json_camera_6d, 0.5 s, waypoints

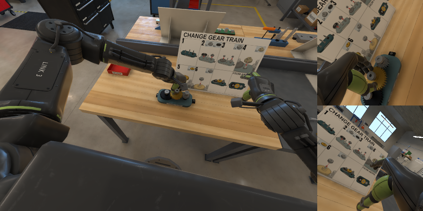R 354 -65 498, 14 4 99, 24 -97 0, 96, tips 15 -12 123, 23 106 124, 6 106 125, -10 40 66, -21 39 60. L 98 -79 626, -1 53 85, -75 56 -36, 32, tips 15 -23 125, 21 -70 125, 4 -71 125, -12 -72 122, -28 -73 109. Base. Head 12 58. Camera 567, 0 -53 -85
{"right": {"position": [0.354, -0.065, 0.498], "rotation": [-0.961, -0.237, 0.142, 0.241, -0.971, 0.005], "gripper": 0.096, "thumb": [0.015, -0.012, 0.123], "index": [0.023, 0.106, 0.124], "middle": [0.006, 0.106, 0.125], "ring": [-0.010, 0.040, 0.066], "little": [-0.021, 0.039, 0.060]}, "left": {"position": [0.098, -0.079, 0.626], "rotation": [0.659, 0.641, -0.393, -0.752, 0.556, -0.355], "gripper": 0.032, "thumb": [0.015, -0.023, 0.125], "index": [0.021, -0.070, 0.125], "middle": [0.004, -0.071, 0.125], "ring": [-0.012, -0.072, 0.122], "little": [-0.028, -0.073, 0.109]}, "base": [0.000, 0.000, 0.000], "head": [0.209, 1.014]}

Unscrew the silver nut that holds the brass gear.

{"right": {"position": [0.355, -0.065, 0.498], "rotation": [-0.961, -0.237, 0.143, 0.240, -0.971, 0.005], "gripper": 0.096, "thumb": [0.015, -0.012, 0.123], "index": [0.023, 0.106, 0.124], "middle": [0.006, 0.106, 0.125], "ring": [-0.010, 0.040, 0.066], "little": [-0.022, 0.039, 0.059]}, "left": {"position": [0.100, -0.083, 0.626], "rotation": [0.177, 0.837, -0.518, -0.984, 0.150, -0.095], "gripper": 0.032, "thumb": [0.015, -0.023, 0.125], "index": [0.021, -0.069, 0.125], "middle": [0.004, -0.070, 0.125], "ring": [-0.012, -0.072, 0.122], "little": [-0.028, -0.074, 0.109]}, "base": [0.000, 0.000, 0.000], "head": [0.209, 1.013]}
